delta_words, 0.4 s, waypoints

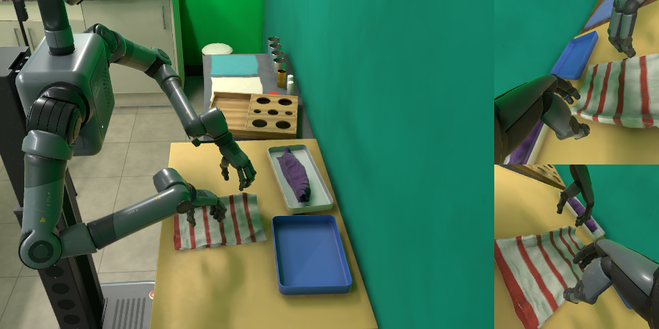R -124 987 1043, 0 100 1, 82 0 57, 56, tips 17 11 123, 27 83 125, 6 83 125, -16 84 121. L -33 989 1223, 0 100 0, -78 0 62, 55, tips 17 -11 123, 27 -82 125, 6 -83 125, -16 -83 121. Base. Camera 1077, 0 60 80, 100 -1 0

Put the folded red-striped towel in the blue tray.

R right 41 near 24 cw 19t500500500i500500500m500500500r500500500 L left 61 down 1 near 15 ccw 30t500500500i500500500m500500500r500500500
